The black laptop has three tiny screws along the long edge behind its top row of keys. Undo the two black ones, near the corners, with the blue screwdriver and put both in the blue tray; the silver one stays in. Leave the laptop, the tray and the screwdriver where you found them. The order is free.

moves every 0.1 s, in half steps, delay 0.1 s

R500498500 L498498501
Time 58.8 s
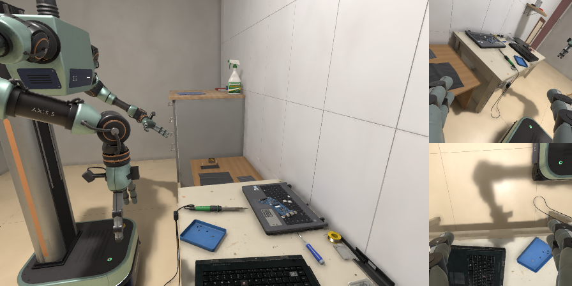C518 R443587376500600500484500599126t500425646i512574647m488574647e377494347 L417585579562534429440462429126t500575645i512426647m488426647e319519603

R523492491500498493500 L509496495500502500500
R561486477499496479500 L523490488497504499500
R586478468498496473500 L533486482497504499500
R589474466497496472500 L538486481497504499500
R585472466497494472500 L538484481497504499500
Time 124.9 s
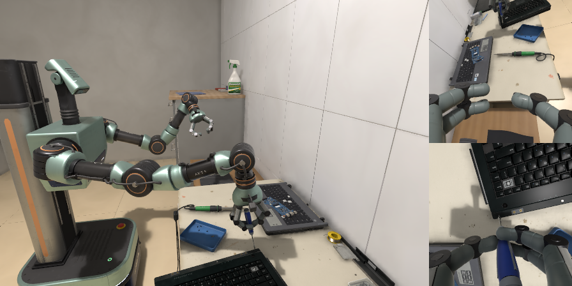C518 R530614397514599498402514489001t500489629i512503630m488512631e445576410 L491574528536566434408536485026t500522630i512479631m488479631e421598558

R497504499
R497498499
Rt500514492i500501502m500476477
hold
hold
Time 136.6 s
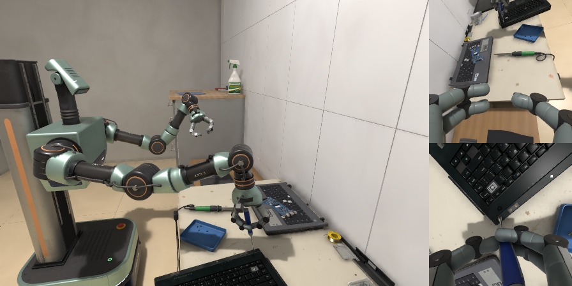C518 R530614396515599493410517539000t500492627i512501627m488513633e445579411 L491574528536566434408536485026t500522630i512479631m488479631e421598558

R497494499515598493500
R497496502517602494500
R498496501517606494500i500493496m500480488
R498496501517604494500
R497498502517602494500
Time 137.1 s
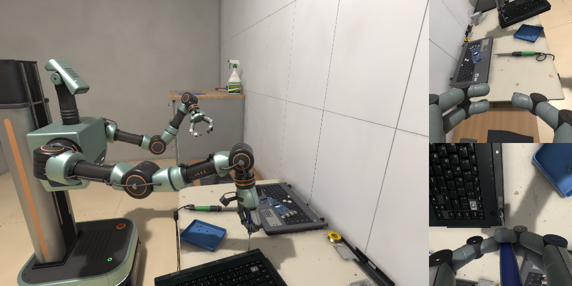C518 R530614395515599495488507599000t500492627i512501627m488513633e445578410 L491574528536566434408536485026t500522630i512479631m488479631e421598558

R496500500517604494500
R497498499517604494500
R497496499517604494500
R496496500517604494500
R497498502516604495500i500494497m500480487
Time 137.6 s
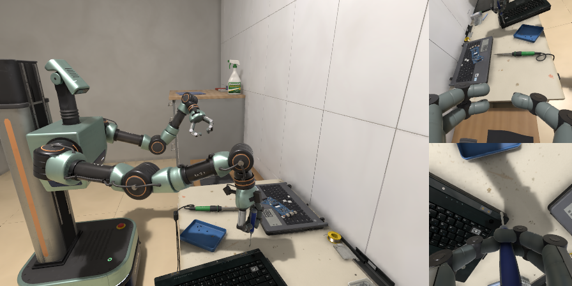C518 R530614395516599496568493573000t500492627i512501627m488512633e445578410 L491574528536566434408536485026t500522630i512479631m488479631e421598558

R498498501516604495500
R498496501516604492500
R496498500516604492500
R496498500517604494500
R496498500517606494500
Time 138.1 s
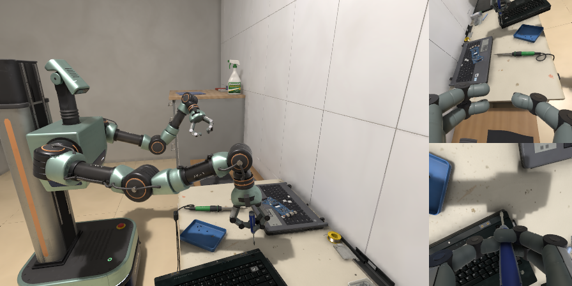C518 R530614395517598495597483485000t500492627i512501627m488512633e445580410 L491574528536566434408536485026t500522630i512479631m488479631e421598558

R498498501516602492500
R498498501516604492500
R498496501517602494500
R497498502517604494500
R497498502517604494500
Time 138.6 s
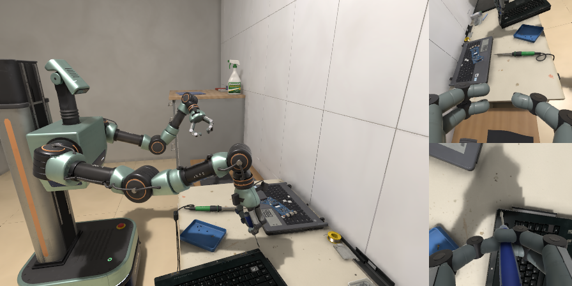C518 R530614395517598494532488406000t500492627i512501627m488512633e445581410 L491574528536566434408536485026t500522630i512479631m488479631e421598558

R497498502517604494500t500514489i500494498
R497496499516606492500
R497496499516604492500
R498498501517602494500
R498498501517604494500
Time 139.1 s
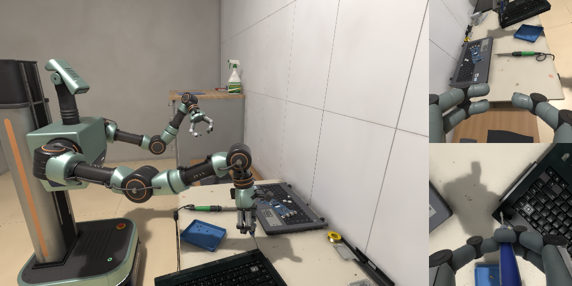C518 R530614395517598493440504420000t500492627i512501627m488512633e445581410 L491574528536566434408536485026t500522630i512479631m488479631e421598558

R497496502517604494500
R496498500517604494500
R497498499516596495500
R496498498510560496500
R497496499i500495498m500479486
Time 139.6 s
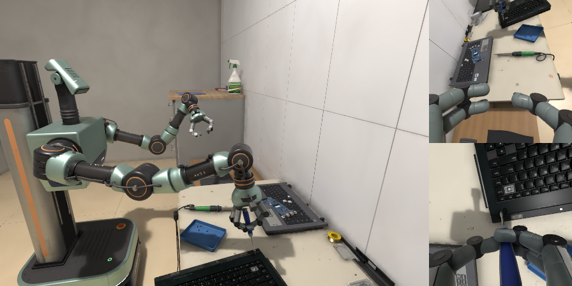C518 R530614395516599493401515492000t500492627i512501627m488512633e445580410 L491574528536566434408536485026t500522630i512479631m488479631e421598558

R497496499500504500500
R497496499
hold
hold
R498496508t500513490i500497500m500481487
R501496516t500512491i500498501m500482488
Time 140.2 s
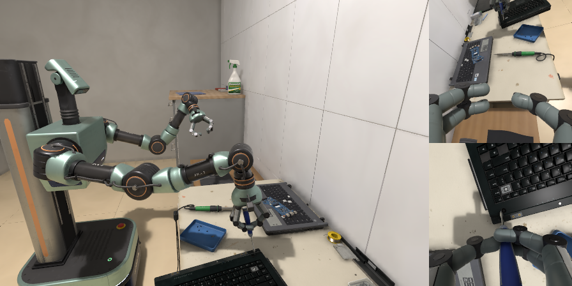C518 R530614395515599493401515494000t500492627i512501627m488512633e445579411 L491574528536566434408536485026t500522630i512479631m488479631e421598558

R502496527t500511492i500499501m500483489
R506496532
R502496522t500510492i500500501
Rm500484489
R497498499t500510493m500484490
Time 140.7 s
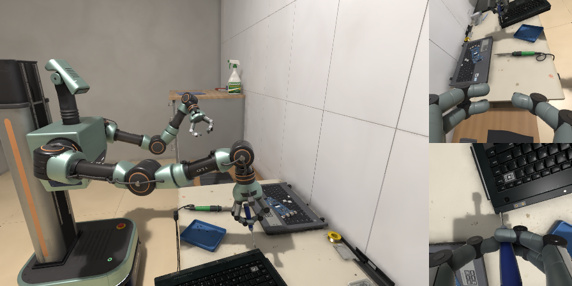C518 R531613401515599493401515494000t500492627i512501628m488512633e446577414 L491574528536566434408536485026t500522630i512479631m488479631e421598558

Ri500500502
hold
R496498500t500509493
R496502500
R496506500
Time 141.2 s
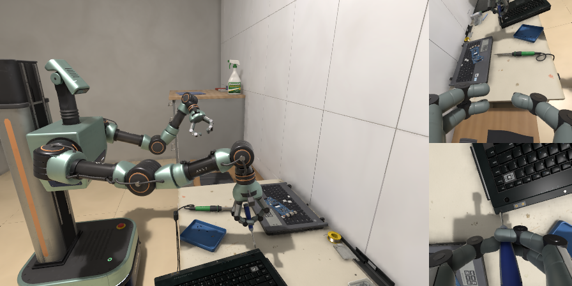C518 R531614401515599493401515493000t500492628i512501628m488512633e446578414 L491574528536566434408536485026t500522630i512479631m488479631e421598558

R496504500
R497502499
R497502499
R497502499
R496504500
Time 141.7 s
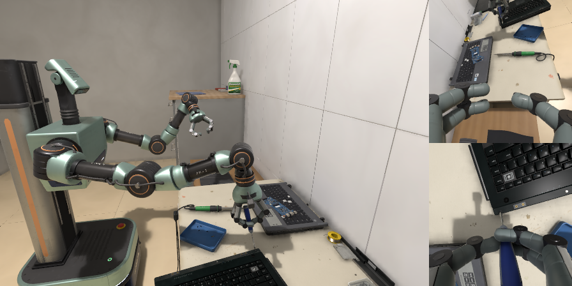C518 R531615401515599493401515493000t500492627i512501628m488512633e446579414 L491574528536566434408536485026t500522630i512479631m488479631e421598558

R497506499
R497498499
hold
hold
Ri500501502
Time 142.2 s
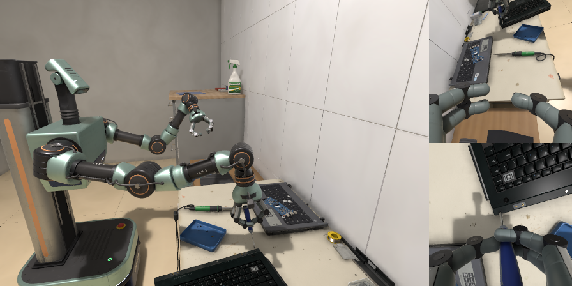C518 R531615401515599493401515494000t500492627i512501628m488512633e446579414 L491574528536566434408536485026t500522630i512479631m488479631e421598558

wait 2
R497498499500498500500
R494502499497486499500
R492502498496470500500
R492504498495462503500
R492504498493460504500
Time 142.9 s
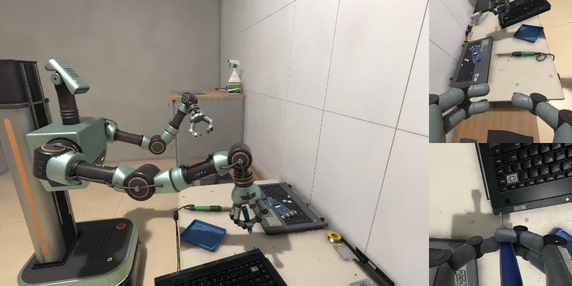C518 R530615400516598493404514475000t500492627i512501628m488512633e445582413 L491574528536566434408536485026t500522630i512479631m488479631e421598558

R493504500493462504500
R493506497495462503500
R494506499497474502500
hold
R499504498500498500500
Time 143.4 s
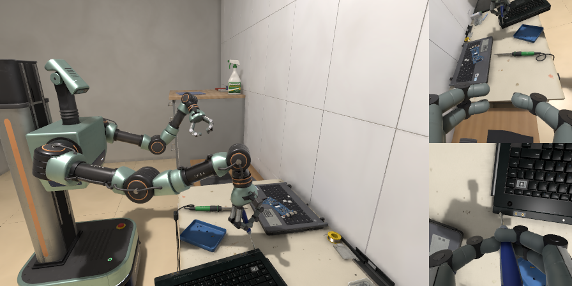C518 R529616400516599493413510451000t500492627i512501628m488512633e445584412 L491574528536566434408536485026t500522630i512479631m488479631e421598558

R499504498i500501503m500484489
hold
R501506497
R502506492
R504508488
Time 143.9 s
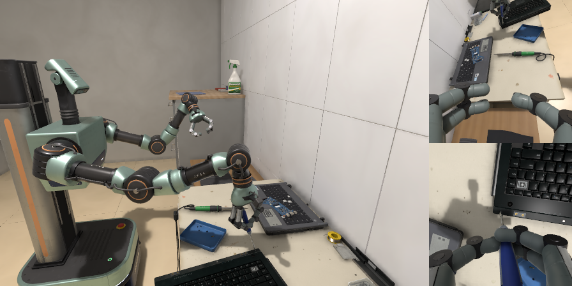C518 R529616400516599493414510451000t500492627i512501628m488512633e445583412 L491574529536566434408536485026t500522630i512479631m488479631e421598558

R506508487
R506508487
R506508487
R504510488
hold
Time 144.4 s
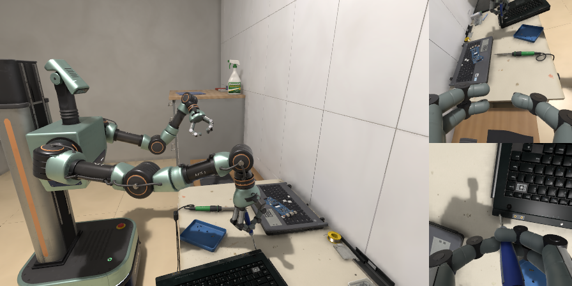C518 R530616397515599494414510451000t500492627i512501628m488512633e445579412 L491574529536566434408536485026t500522630i512479631m488479631e421598558

hold
hold
R496508498494476501500
R494510499489448505500
R493508497484426508500
R493508493480408510500
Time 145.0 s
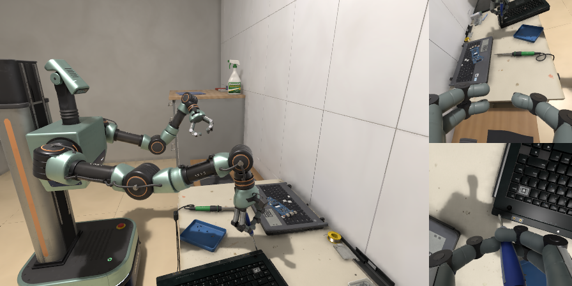C518 R530616397515599492428506431000t500492627i512501628m488512633e445580412 L491574528536566434408536485026t500522630i512479631m488479631e421598558

R495508489480400510500
R500506488481400512500
R500506488481400512500
R501506490480400510500t500508496i500496498m500486492
R504506491480398510500
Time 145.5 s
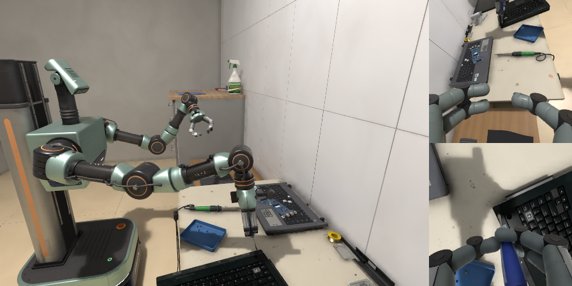C518 R529616395514598489502489401000t500492627i512502628m488512633e445580411 L491574529536566434408536485026t500522630i512479631m488479631e421598558

R505506492479398511500
R505506492480398510500
R507506496480400510500
R508506498480400510500
R507506500480400510500
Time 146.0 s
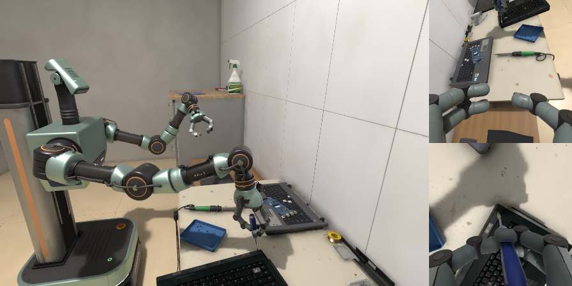C518 R531615393517597486581478446000t500492627i512501627m488512633e445580411 L491574528536566434408536485026t500522630i512479631m488479631e421598558

R509506499481402512500
R510506501481400512500
R509506506480400510500
R507506507480398510500
R505506509480398510500
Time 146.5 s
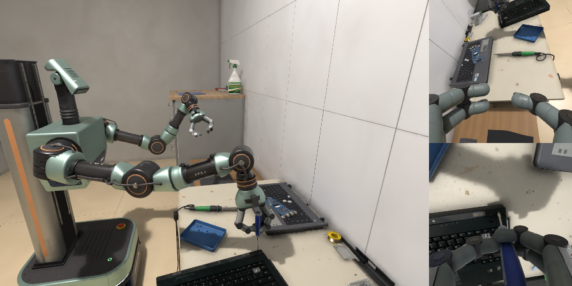C518 R534615393521597486592485536000t500492627i512501627m488512633e445578411 L491574529536566434408536485026t500522630i512479631m488479631e421598558

R504508510480400510500
R502508511480398510500
R502508511481400512500
R499508510481400512500
R495508510481398512500
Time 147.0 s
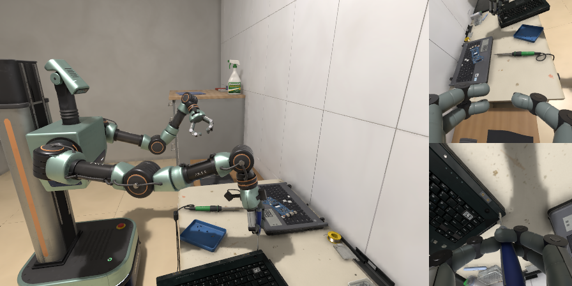C518 R535615395523597489526504596000t500492627i512501627m488512633e445578412 L491574528536566434408536485026t500522630i512479631m488479631e421598558

R492510510482400509500
R492510510480400510500
R491510505481398512500
R491510505481402512500
R489510502485414509500
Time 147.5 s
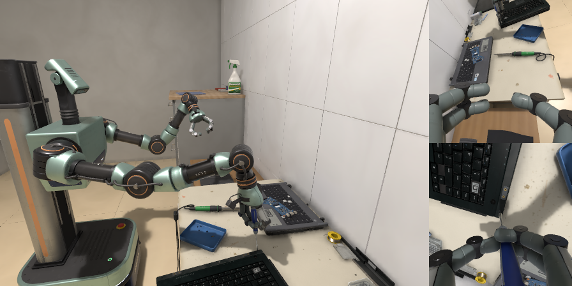C518 R534615398522597493438519576000t500492627i512501627m488512633e445579412 L491574529536566434408536485026t500522630i512479631m488479631e421598558

R489510502488436507500
R494508501491464505500
R497508499497486502500
hold
hold
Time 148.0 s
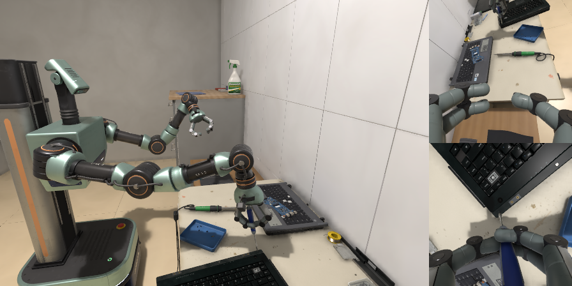C518 R533615399520598494409521535000t500492627i512501627m488512633e445579412 L491574529536566434408536485026t500522630i512479631m488479631e421598558

R499504498
R500502500
R501496502
R500492500500506500500
R502492499505530497500
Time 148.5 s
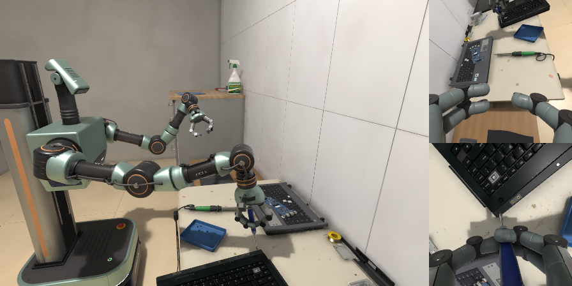C518 R533615398519598494409520536000t500492627i512501627m488512633e446577412 L491574528536566434408536485026t500522630i512479631m488479631e421598558

R503492498510558494500
R504492495515584491500
R505494492520604487500
R503496489522612486500
R502496487522618486500
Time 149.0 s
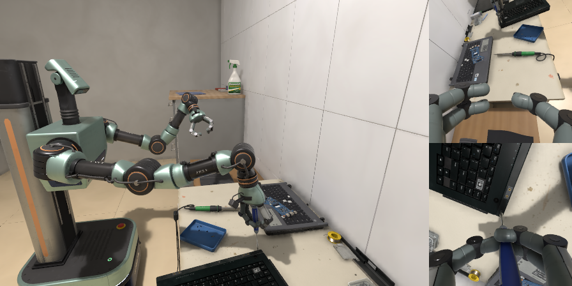C518 R535614397522597492457517588000t500492628i512501627m488512633e446577412 L491574528536566434408536485026t500522630i512479631m488479631e421598558

R497494488520612487500
R495494489519610488500
R494496490519610488500
R490498492519612486500
R486498492519610486500
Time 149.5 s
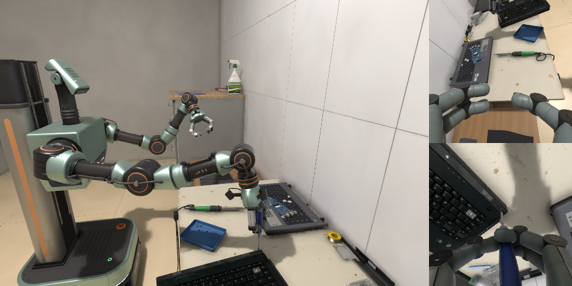C518 R535613394522597487548501588000t500492628i512501627m488512633e446576412 L491574528536566434408536485026t500522630i512479631m488479631e421598558

R486500492520608487500
R487498494520610487500
R485498498520610487500
R485498502520612487500
R486502504520612487500
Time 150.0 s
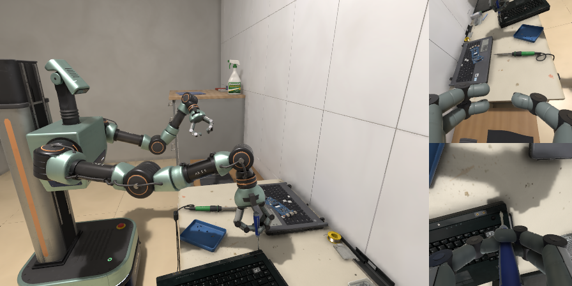C518 R532614392518597483598482504000t500492628i512501627m488512633e445579412 L491574528536566434408536485026t500522630i512479631m488479631e421598558

R487500506520610487500
R485500507520608487500
R487498510520612487500
R490500511520610487500
R494498513520610487500
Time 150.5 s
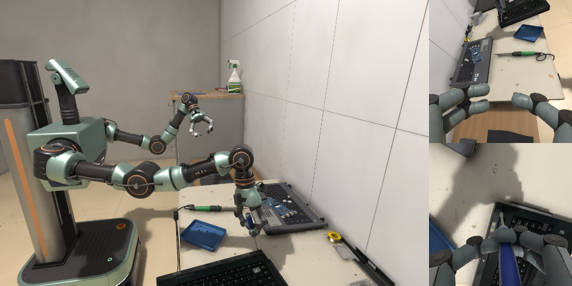C518 R529615393513598485550481416000t500492628i512501627m488512633e445578412 L491574528536566434408536485026t500522630i512479631m488479631e421598558

R496500512520610487500
R498498513520612487500
R501498513519610488500
R503498512519608488500
R505498511519610486500
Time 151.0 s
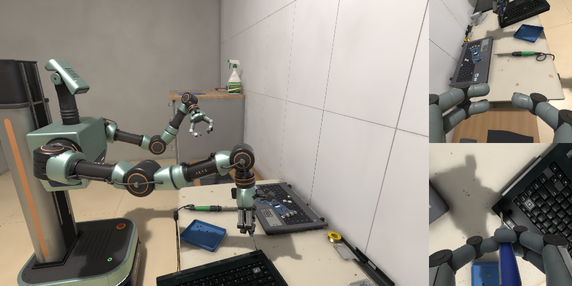C518 R529615397512599491451498413000t500492628i512501627m488512633e446577412 L491574528536566434408536485026t500522630i512479631m488479631e421598558

R507496507519608486500
R506496506517594490500
R504496502514574492500
R501496502509542495500
hold
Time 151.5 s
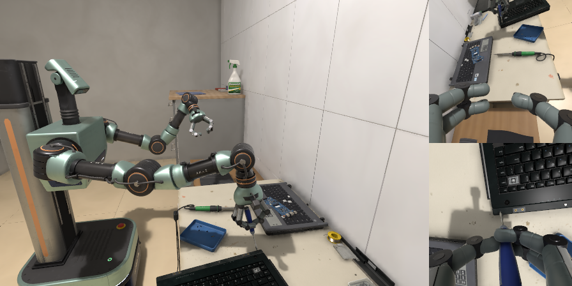C518 R532615399516598494402515484000t500492628i512501627m488512633e446577412 L491574528536566434408536485026t500522630i512479631m488479631e421598558

hold
hold
R497496502
R498496504
R499496506
R499500503
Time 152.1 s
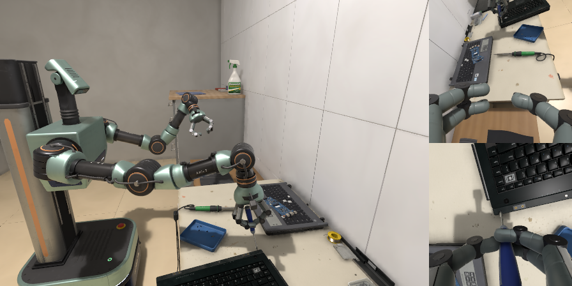C518 R532615399517598494402516491000t500492628i512501627m488512633e446577412 L491574528536566434408536485026t500522630i512479631m488479631e421598558

R498504501
R496504500
R496504500
hold
hold
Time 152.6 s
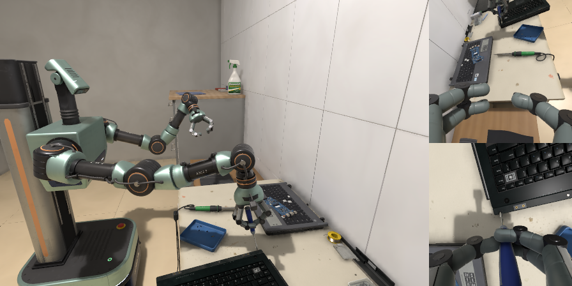C518 R532615399517598494402516491000t500492628i512501627m488512633e446577413 L491574528536566434408536485026t500522630i512479631m488479631e421598558

R497504499
R498506501498496501500
R494506499495476503500
R491506494491450505500
R489506490486424508500
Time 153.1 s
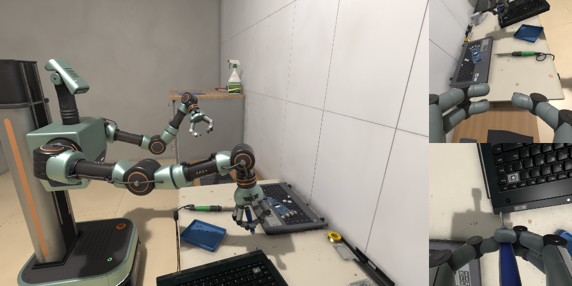C518 R532616399516598494403515478000t500492627i512501627m488512633e446577413 L491574529536566434408536485026t500522630i512479631m488479631e421598558

R489508490483406510500
R490508492481402512500
R492506491481400512500
R494506490481398512500
R496506486483396510500
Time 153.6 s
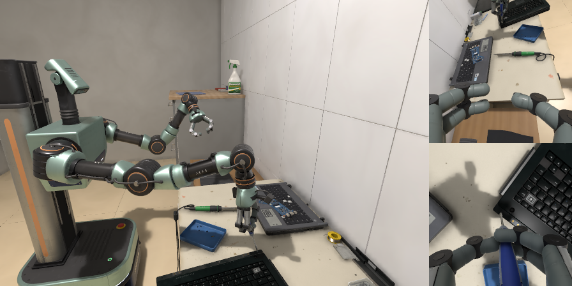C518 R530616397513599491463496407000t500492627i512501627m488512633e446577412 L491574528536566434408536485026t500522630i512479631m488479631e421598558

R499506487483398510500
R498506489480398510500
R501506490480396510500
R504504491483398510500
R505504492481398512500
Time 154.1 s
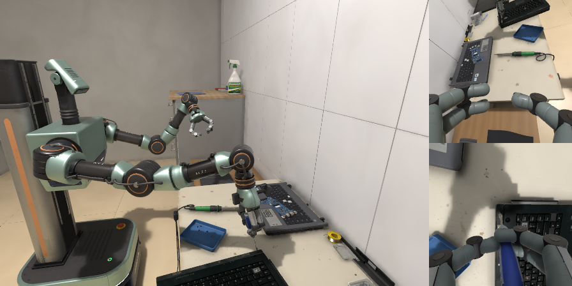C518 R530615394513598487554482418000t500492627i512501627m488512633e446577412 L491574528536566434408536485026t500522630i512479631m488479631e421598558

R507504493481400512500
R509504495481396512500
R508506498483398510500
R509506499483398510500
R507506500483398510500
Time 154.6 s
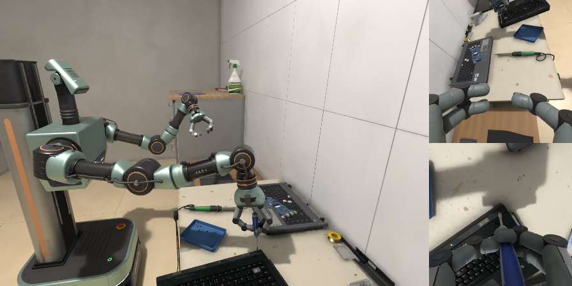C518 R532615393517597485598482498000t500492627i512501627m488512633e446576412 L491574528536566434408536485026t500522630i512479631m488479631e421598558

R507506503483398510500
R508506505481396512500
R507506507481396512500
R504506510481396512500
R502506508483400510500
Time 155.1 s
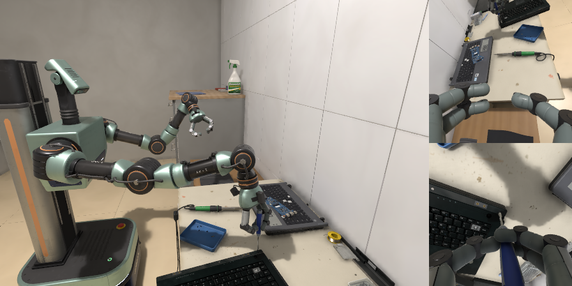C518 R535614394521597487560498580000t500492627i512501627m488512633e446576412 L491574529536566434408536485026t500522630i512479631m488479631e421598558

R501508509483398510500
R499508510483398510500
R497508511481398512500
R495508510481398512500
R492508510483398510500
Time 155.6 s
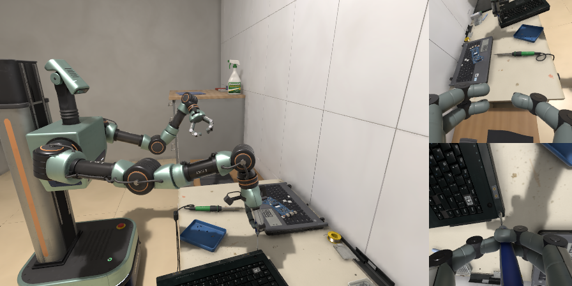C518 R535615397522597490479514597000t500492627i512501627m488512633e446576412 L491574528536566434408536485026t500522630i512479631m488479631e421598558

R491508508483398510500
R490508506481402512500
R490508504485416509500
R492508502488432507500
R494504501493462504500
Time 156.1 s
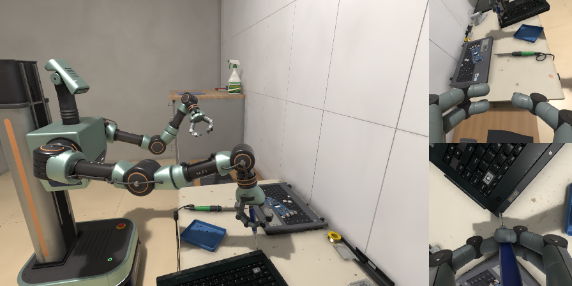C518 R534615399520598494411521541000t500492627i512501627m488512633e446577412 L491574528536566434408536485026t500522630i512479631m488479631e421598558

R498500504498486504500
R499494503
R498488501500504500500
R499488498504528495500
R502490499509556492500
